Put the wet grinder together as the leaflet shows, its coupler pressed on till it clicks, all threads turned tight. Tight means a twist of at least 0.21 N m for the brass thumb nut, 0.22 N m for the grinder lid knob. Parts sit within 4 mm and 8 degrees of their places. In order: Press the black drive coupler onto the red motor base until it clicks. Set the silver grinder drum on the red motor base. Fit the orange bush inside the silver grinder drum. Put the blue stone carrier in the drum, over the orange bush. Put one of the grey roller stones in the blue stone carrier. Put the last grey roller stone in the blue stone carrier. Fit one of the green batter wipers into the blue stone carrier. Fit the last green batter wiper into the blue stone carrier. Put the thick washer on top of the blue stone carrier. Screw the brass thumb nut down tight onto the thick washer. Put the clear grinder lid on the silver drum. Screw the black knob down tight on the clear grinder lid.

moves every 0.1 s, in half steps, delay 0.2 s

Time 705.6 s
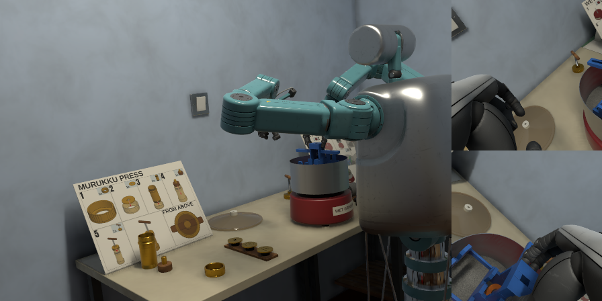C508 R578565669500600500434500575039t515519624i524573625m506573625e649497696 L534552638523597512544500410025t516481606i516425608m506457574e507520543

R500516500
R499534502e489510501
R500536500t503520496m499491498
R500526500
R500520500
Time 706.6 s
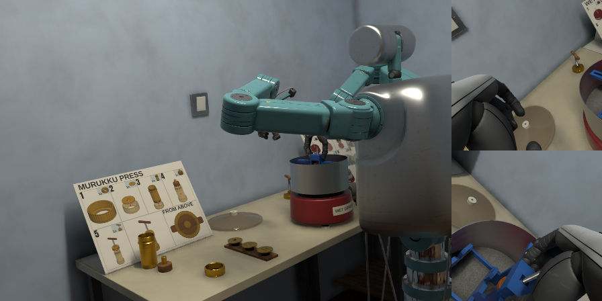C508 R578576669500600500434500576039t516519624i524573625m506573625e645502697 L534552638523597512544500410025t516481606i516425608m506457574e507521543

R500512500
R500504500
Rt501520495i500491498
hold
hold
Rt500510499i499495500m500495499
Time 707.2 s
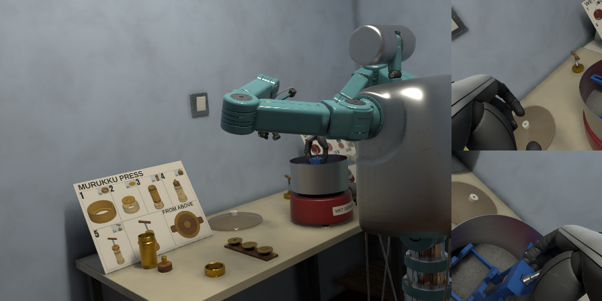C508 R578578669500600500434500575039t516519624i524573625m506573625e644503697 L534552638523597512544500410025t516481606i516425608m506457574e507521543

Rt500500501i499500500m500499500
Rt500499500i500501500m500501500
Rt500499500i500502500m500502500
Rt500499500i500502500m500502500
Rt500498500i500503500m500503500
Rt500496500i500504500m500504500
Rt500497500i500503500m500504500
Rt500499500
hold
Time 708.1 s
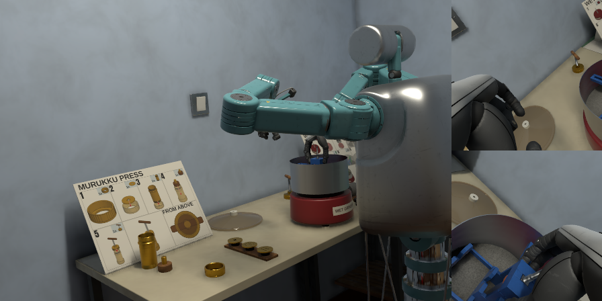C508 R578578669500600500434500575048t516514625i524578625m506578626e644503697 L534552638523597512544500410025t516481606i516425608m506457574e507521543

Rm501500500
hold
R500488503t499495500i500506500m501505500
R503464508t499489500i500511500m500511500
R507452525t500488500i500512500m500512500
R515456550e556482509
R523466574500502500500i500504500e573490516
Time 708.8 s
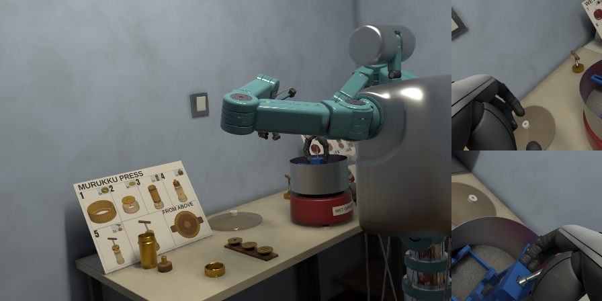C508 R578574670500600500434500575064t515508625i524586626m507586626e648501698 L534552638523597512544500410025t516481606i516425608m506457574e507521543

R533474590500504500500
R542486595500506500500
R552504593500506500500
R560518589e589530514
R564530585501504498500
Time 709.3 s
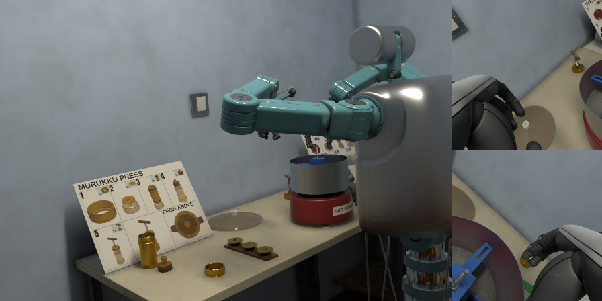C508 R586567691500600500437500577076t515501625i524592626m507592626e670503703 L534552638523597512544500410025t516481606i516425608m506457574e507521543

R566536579502506501500
R567544575500506500500
R566548571500504500500
R564554569501504498500
R562562562501506498500
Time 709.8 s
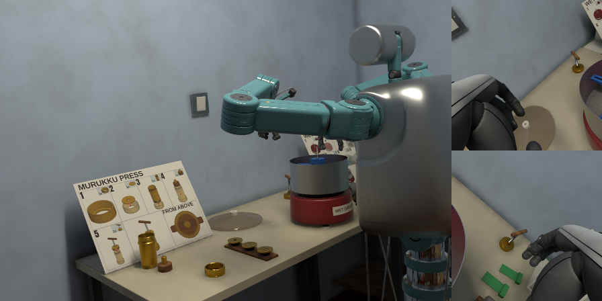C508 R603576712500600500440500580076t515501625i524592626m507592626e691515704 L534552638523597512544500410025t516481606i516425608m506457574e507521543

R562570557500506500500
R559576548502504501500
R555578543502502501500e543554484
R546574535
R534564527
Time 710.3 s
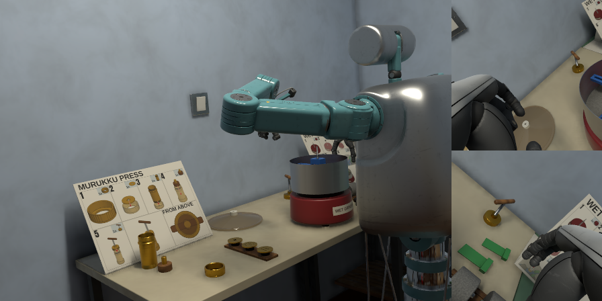C508 R619594727500600500443500582076t515501625i524592626m507592626e705527701 L534552638523597512544500410025t516481606i516425608m506457574e507520543

R521544516
R509520508
hold
R500500500
hold
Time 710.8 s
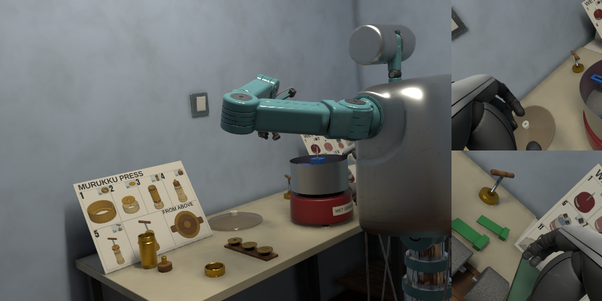C508 R626605732500600500443500582076t515501625i524592626m507592626e708531700 L534552638523597512544500410025t516481606i516425608m506457574e507520543

R498504499
R493520496
R485540493500498500500
R484550491
R487548491
R491542495
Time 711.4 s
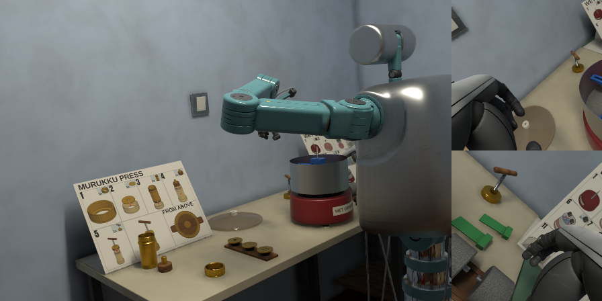C508 R624611731500600500443500582076t515501625i524592626m507592626e704533702 L534552638523597512544500410025t516481606i516425608m506457574e507520543

R495538496500498500500t500502500i500498500m500497500
R498534499t500504500i500496500m500495500
R500530500e483504507
R500518500t500504500i500496500m500495500e488500505
R499506502t500504500i500496500m500495500e496500502
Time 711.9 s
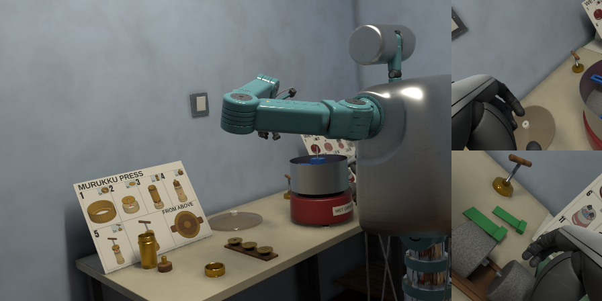C508 R622621729500600500442500581070t516504625i524590626m507589626e700536704 L534552638523597512544500410025t516481606i516425608m506457574e507521543

Ri500496500m500495500
Rt499504500i500496500m500495500
Rt499504500i500496500m500495500
Ri500496500m500494500
Rt500504500i500495500m500494500
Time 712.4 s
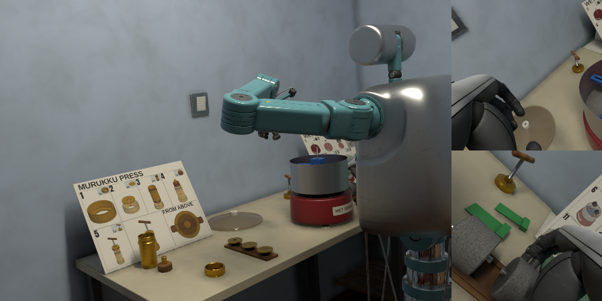C508 R622623730500600500442500581059t515509625i524584626m507581626e699536704 L534552638523597512544500410025t516481606i516425608m506457574e507521543

Rt500499500i500495500m500500499
Ri500495500
Rt500503500i500499500m500497499
Rt501512499i500496499m500493499
Rt501520498i499493499m500490498
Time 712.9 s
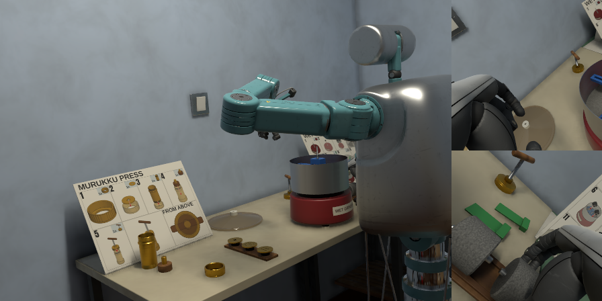C508 R622623730500600500442500581056t515508625i524579626m507580625e699536704 L534552638523597512544500410025t516481606i516425608m506457574e507521543

Rt501521498i499491499m499489498
Rt501521497i499490499m499488498
hold
Rm500488497
hold
R500498500
R500494500
R500478500e512502495
R498452499e521496491
R491428489
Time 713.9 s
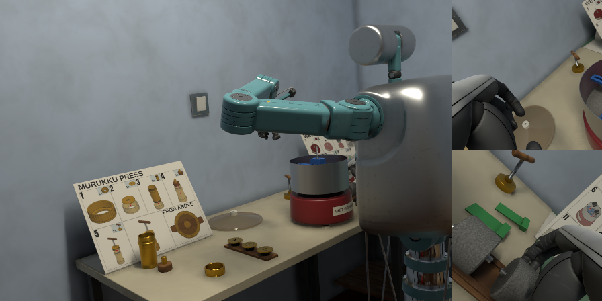C508 R622621730500600500442500581052t515511624i524578625m507578625e700537704 L534552639523597511544500410025t516481606i516425608m506457574e507521544

R476408479500498500500
R465400467500496500500
R458400460
R454402455498496499500e474462509
R453404454498496499500e464458511
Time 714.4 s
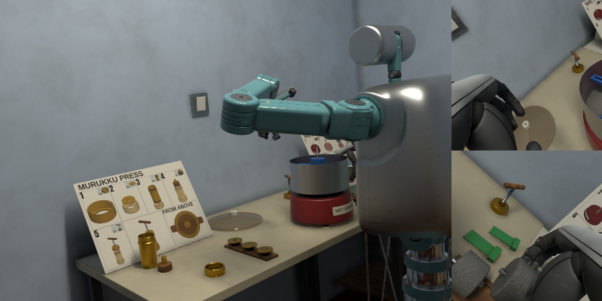C508 R616599724500600500441500580052t515511624i524578625m507578625e702531703 L534552638523597512544500410025t516481606i516425608m506457574e507521544

R453406451500496500500e464456511
R454410446500496500500e457456510
R452410442500494500500e452452506
R452414437e448448505
R453424430500496500500e438450501
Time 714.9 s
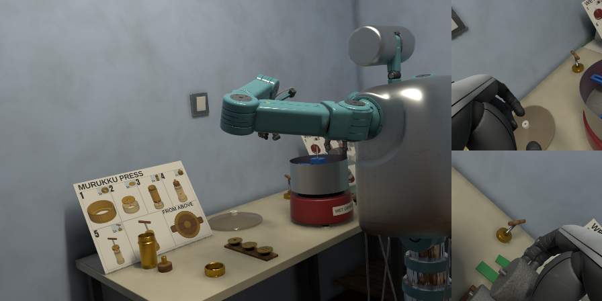C508 R604575710500600500437500578052t515511624i524578625m507578625e691520705 L534552639523597512544500410025t516481606i516425608m506457574e507520544

R452434421500496500500e435450499
R454456410500496500500e425454495
R458480402500496500500e419460493
R465502409500496500500e420474491
R474514427e433484492
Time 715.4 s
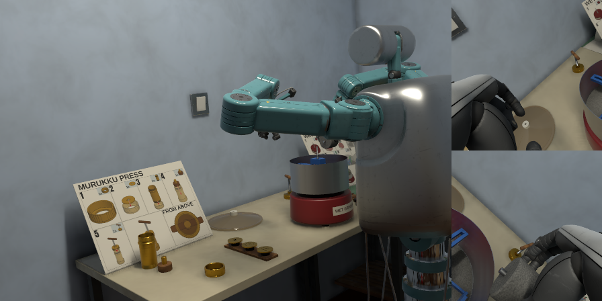C508 R592562689500600500435500576052t515511624i524578625m507578625e673508705 L534552638523597512544500410025t516481606i516425608m506457574e507521544

R487516451
R496510478
hold
hold
hold
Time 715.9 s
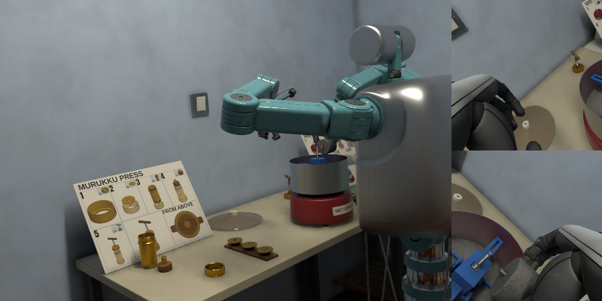C508 R589565678500600500434500575052t515511624i524578625m507578625e663506703 L534552639523597512544500410025t516481606i516425608m506457574e507521544

R497512500500502500500
R494528500500506500500
R497534500
R500530500
R501530498
R500528500
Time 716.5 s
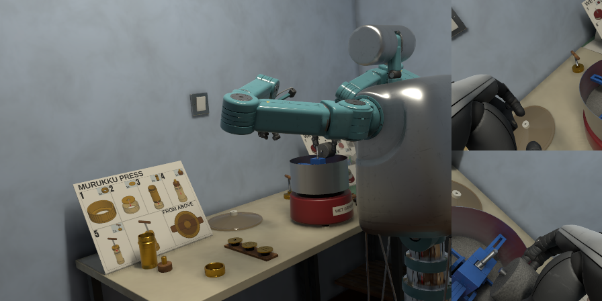C508 R588570678500600500436500577052t515511624i524578625m507578625e660509704 L534552638523597512544500410025t516481606i516425608m506457574e507521544

R500528500
R500528500
R500530500e490514502
R498528499e490508502
R498530499
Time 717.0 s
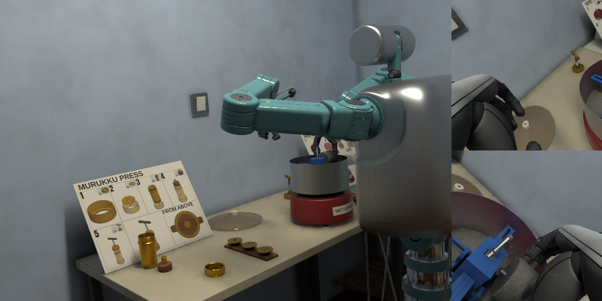C508 R588578678500600500436500577052t515511624i524578625m507578625e658514705 L534552638523597512544500410025t516481606i516425608m506457574e507520543

R500530500
R502528501
R501528498
R501528498
R500526500
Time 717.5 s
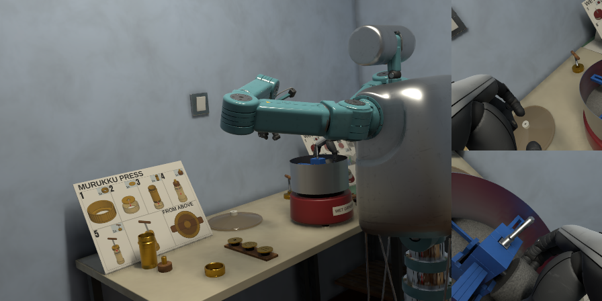C508 R588587678500600500436500577052t515511624i524578625m507578625e656518706 L534552638523597512544500410025t516481606i516425608m506457574e507521544

R500516500
hold
hold
hold
R500500500t500511499i500495499m500494498 L479500482
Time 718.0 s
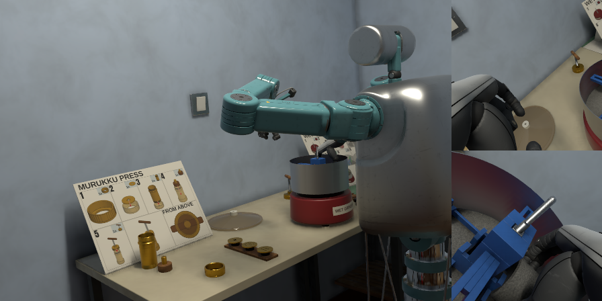C508 R588591678500600500436500577052t515511624i524578625m507578625e655521706 L534552638523597512544500410025t516481606i516425608m506457574e507521544

Rt499500500i500499500m500499500 L455500463
Rt500499500i500501500m500501500 L446498456
R500494500t500499500i500502500m500502500 L452500461
R500470500t501499500i500503500m500502500 L471500475
R500444500t501500500i500501500m500501500e512458495
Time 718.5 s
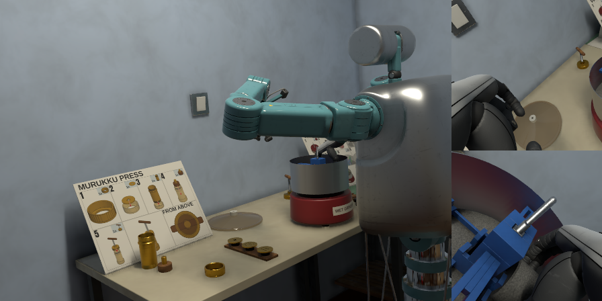C508 R588591678500600500436500577056t515509624i524579625m507579625e655521706 L525552631523597512544500410025t516481606i516425608m506457574e509524533

R498426499t500495500i500507500m500508500
R498420499t500491500i500512500m500512500
R496424499t500493500
R496436505498502499500i500506500
R502452523
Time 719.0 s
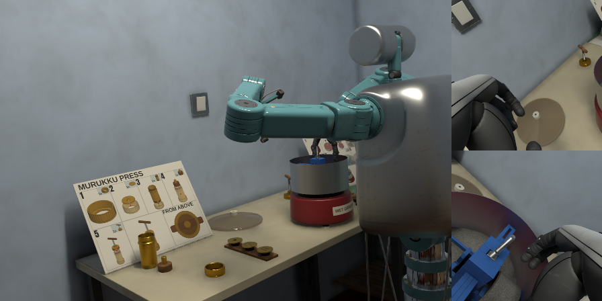C508 R587574677500600500436500577074t515502624i524591626m507590626e659510704 L524552629523597512544500410025t516481606i516425608m506457574e509524532

R512466547500502500500
R524476576500504500500e568502507
R531488596500504500500e583512509
R537506604500504500500e581526507
R541526602500504500500
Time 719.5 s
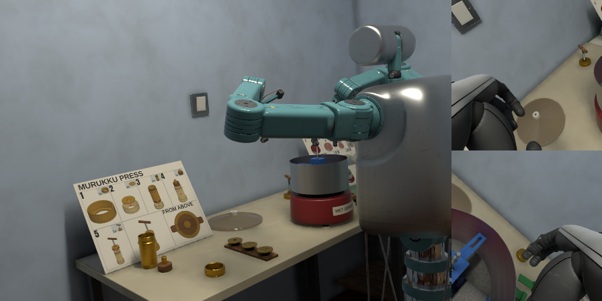C508 R591565692500600500438501578076t515501624i524592626m507592625e672509705 L524552629523597512544500410025t516481606i516425608m506457574e509524532

R543552588500506500500
R542574574502506501500
R539590555502506501500
R537600543e537546500
R535604533500504500500e527542500
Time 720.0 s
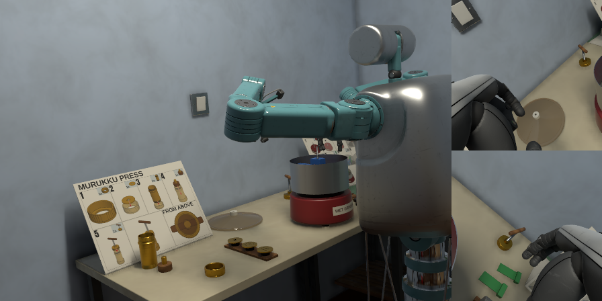C508 R602579713500600500442500581076t515501624i524592626m507592625e688521706 L524552629523597512544500410025t516481606i516425608m506457574e509524532

R530602529500504500500e518542500
R524590521500504500500e510536501
R515572513
R506538505
R502514501
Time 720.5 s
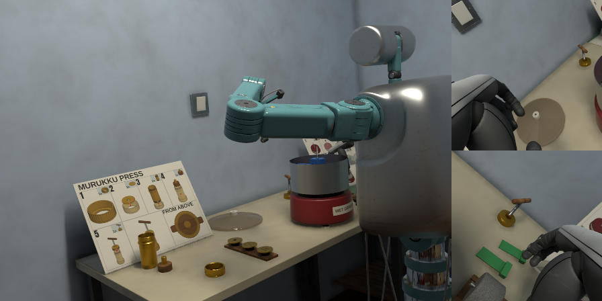C508 R609603720500600499444501583076t515501624i524592626m507592625e692531706 L524552630523597512544500410025t516481606i516425608m506457574e509524532

hold
hold
hold
R493520496
R488542492500498500500
R487552491500496500500
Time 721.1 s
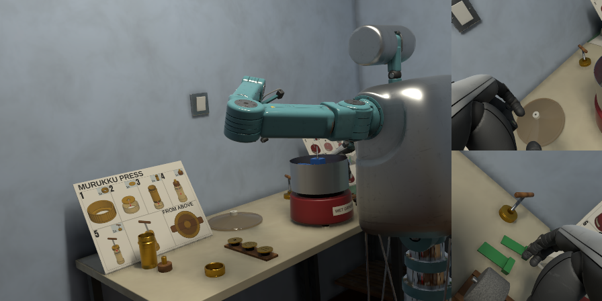C508 R609606720500600500444500583076t515501624i524592626m507592625e691532707 L524552629523597512544500410025t516481606i516425608m506457574e509524532

R488548492
R493542496502498501500 L500500500
R496536499t500503500i500498500m500497500
R498534499t500505500i500496500m500495500e487508502
R500530500t500505500i500496500e486508501
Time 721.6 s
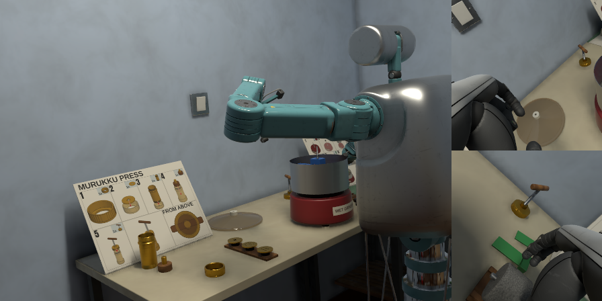C508 R606618718500600500442500581076t515501624i524592626m507592625e686538708 L524552630523597512544500410025t516481606i516425608m506457574e509524532

R500518500t500505500i500496500m500495500e492508501
Rt500505500i500496500m500495500
R500502500t500505500i500496500m500495500
Rt500504500i500496500m500495500
Rt500504500i500495500m500495500
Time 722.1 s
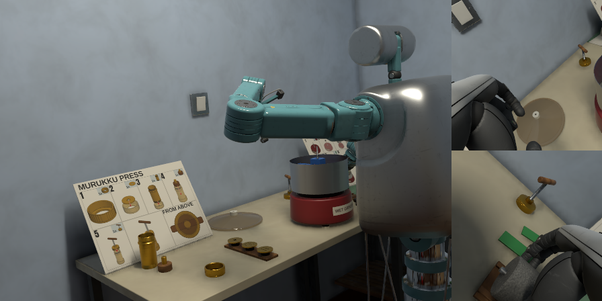C508 R606623718500600500442500581061t516509624i524586626m507584625e684539708 L524552630523597512544500410025t516481606i516425608m506457574e509524532

Rt499500500i500495500m500495500
Ri500495500m500499500
Rt500499500i500495500
Ri500495500
Rt500508500i500497500m500496499
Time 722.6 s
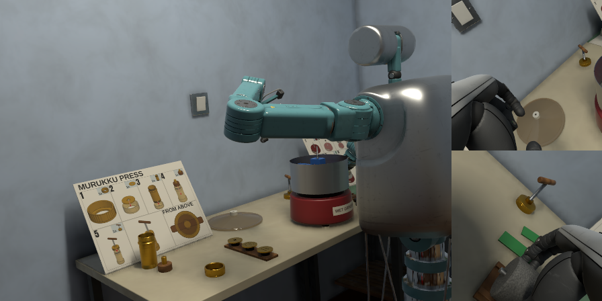C508 R606623718500600500442500581056t515509624i524579626m507580626e684539708 L524552630523597512544500410025t516481606i516425608m506457574e509524532

Rt501516499i499495499m499492498
Rt501523498i499492499m499490498
Rt501521497i499491498
Rt501521497i499489499m500489498
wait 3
R500496500
R500492500
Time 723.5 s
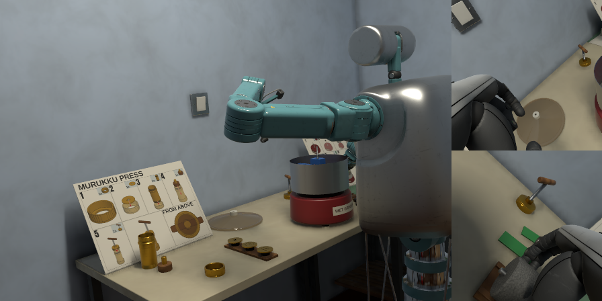C508 R606623718500600500442500581052t515511624i524578626m506578625e684539708 L524552630523597512544500410025t516481606i516425608m506457574e509524532

R500476500
R499452502
R502426504
R508404509
R511390512e535448491
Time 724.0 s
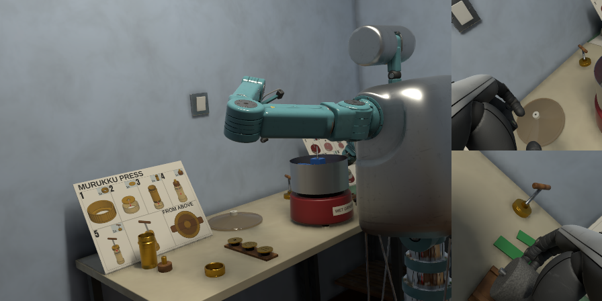C508 R606614719500600500442500582052t515511625i524578626m506578625e687536708 L524552630523597512544500410025t516481606i516425608m506457574e509524532

R512386516
R511384515500498497500
R509384514
R500386506500498500500
R488388492500498500500e498456493
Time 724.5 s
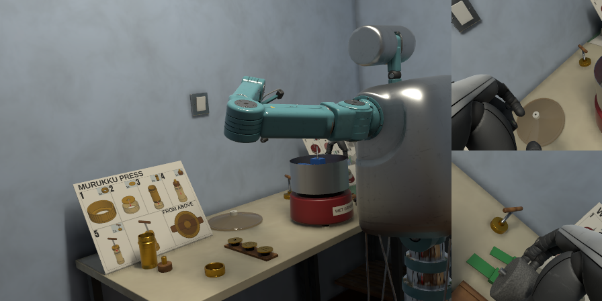C508 R609585722500600500441500581052t515511625i524578626m506578625e696524705 L524552630523597512544500410025t516481606i516425608m506457574e509524532

R470396474500496500500e474452499
R450410457e449450503
R435430441500498500500e432448505
R426448430500498500500e414448502
R421462423500498500500e411454499
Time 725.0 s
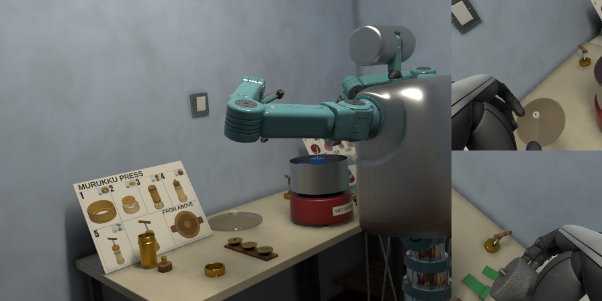C508 R600561714500600500440500580052t515511625i524578626m506578626e688513704 L524552630523597512544500410025t516481606i516425608m506457574e509524532

R420472422500498500500e403458492
R420480422500498500500e398464486
R419486419500498500500e401472483
R422490416500496500500e400474474
R425492413e403474466
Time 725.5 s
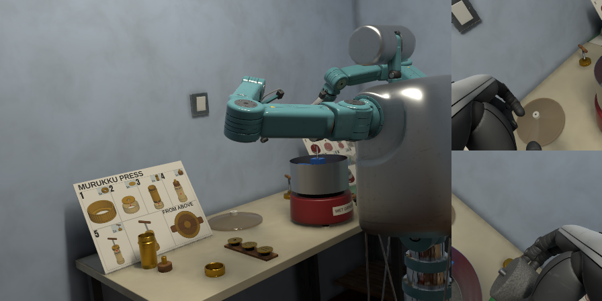C508 R579554694500600500438500579052t515511625i524578626m506578626e663502702 L524552630523597511544500410025t516481606i516425608m506457574e509524532

R434498411
R446506413499498502500
R470518418
R496530425502498501500
R516542437502498501500
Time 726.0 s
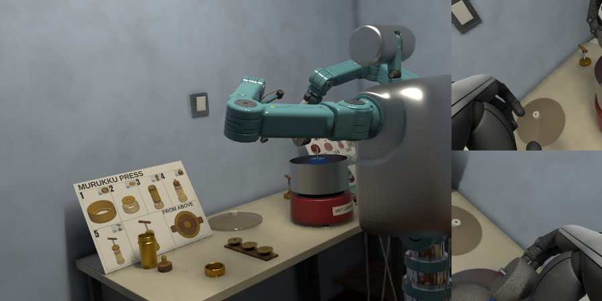C508 R564556672500600500437500577052t515511625i524578626m506578626e641499693 L523552630523597511544500410025t516481606i516425608m506457574e509524532

R522544447500498500500t500521497i499490498e478504489
R517534465e485502493
R510516482
hold
hold
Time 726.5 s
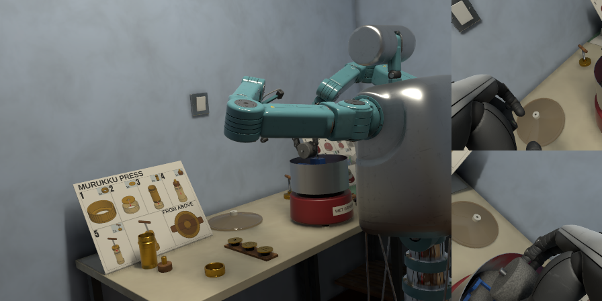C508 R568565660500600500436500577052t515511625i524578625m506578625e635500691 L524552630523597512544500410025t516481606i516425608m506457574e509524532

hold
R496512502500498500500
R496528502
R497534503500498500500
R500532500
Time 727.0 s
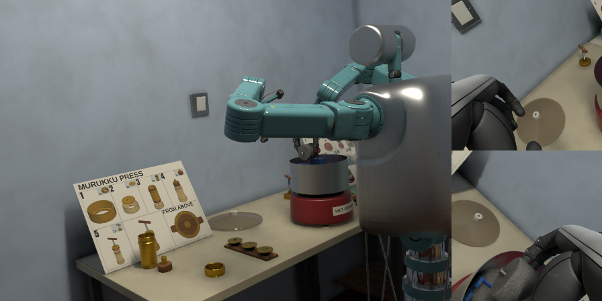C508 R567568660500600500435500576052t514511625i524578625m506578625e634501691 L524552629523597512544500410025t516481606i516425608m506457574e509524532

R500528500
R501530498
R500528500
R500530500
R500528500e491510498
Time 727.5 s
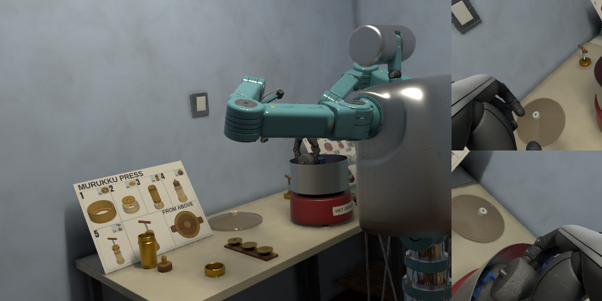C508 R567576660500600500435500576052t514511625i524578625m506578625e632506692 L524552630523597512544500410025t516481606i516425608m506457574e509524532

R500528500
R500528500
R500528500
R500530500
R500530500
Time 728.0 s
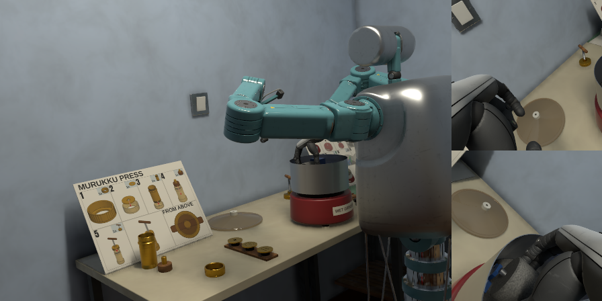C508 R567584660500600500435500576052t514511625i524578625m506578625e630510692 L524552630523597512544500410025t516481606i516425608m506457574e509525532

R500530500
R500526500
R500516500
hold
hold
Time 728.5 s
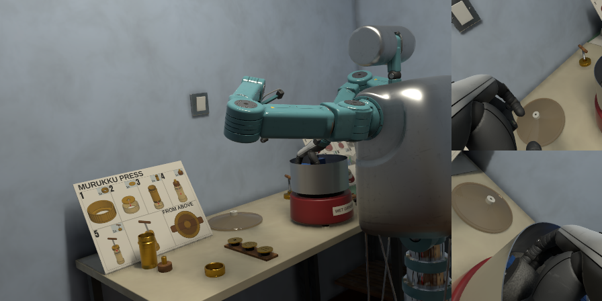C508 R567591660500600500435500576052t514511625i524578625m506578625e628515692 L524552630523597512544500410025t516481606i516425608m506457574e509525532

R501500498t501516498i500493499m500492498
Rt500505500i500497500m500497500
Rt500499500i500501500m500501500
Rt500499500
Rt500499500i500502500m500502500
Rt500498500i500502500m500502500
Rt500495500i500507500m500508500
Ri500507500
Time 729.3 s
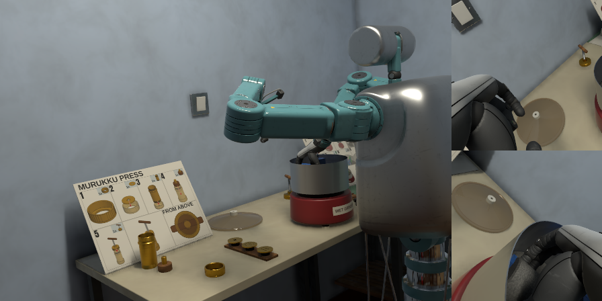C508 R567591660500600500435500576057t515509625i524581625m507581626e628515692 L524552630523597512544500410025t516481606i516425608m506457574e509525532

Rt500498500
Rt500501500
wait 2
R500496500
R500474500e507476498
R502450501
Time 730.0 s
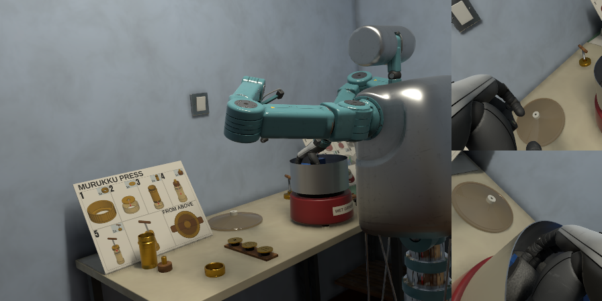C508 R567591660500600500435500576067t515506625i524587625m507588626e628515692 L524552630523597512544500410025t516481606i516425608m506457574e509525532

R502432501
R505430504
R508434509
R512444513
R511468509
